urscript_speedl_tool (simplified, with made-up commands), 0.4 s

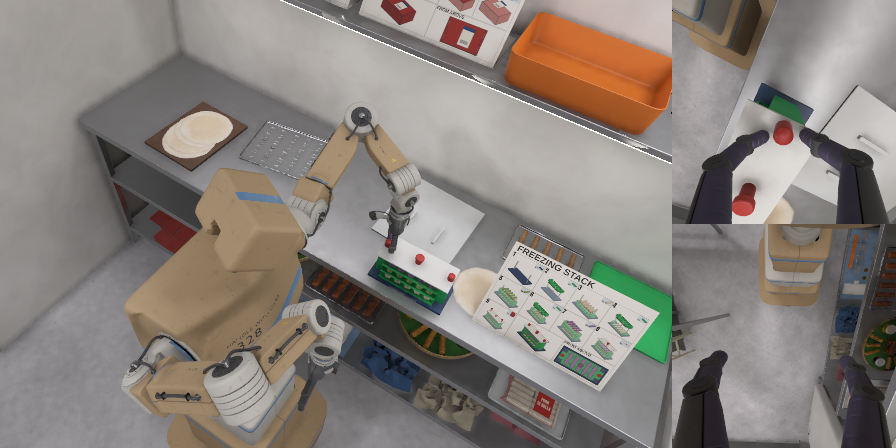R 66 1172 456, 0 100 0, 52 0 85, 126, tips 0 -74 146, 0 74 147. L 293 1278 958, 0 100 0, 4 0 100, 34, tips 0 26 145, 0 -25 146. Base. Camera 1414, 7 78 62, 100 -9 0

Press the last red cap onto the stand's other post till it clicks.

right: speedl(in_tool([0.000, 0.000, 0.000, 0.00, 0.00, 0.00]), a=5)
right: rq_move(0)
right: set_thumb([0.000, 0.000, 0.000])
right: set_index([0.000, 0.000, 0.000])
left: speedl(in_tool([0.001, 0.000, -0.016, 0.00, 0.00, 0.00]), a=5)
left: rq_move(174)
left: set_thumb([0.000, 0.000, 0.000])
left: set_index([0.000, 0.000, 0.000])
set_base([0.000, 0.000, 0.000])
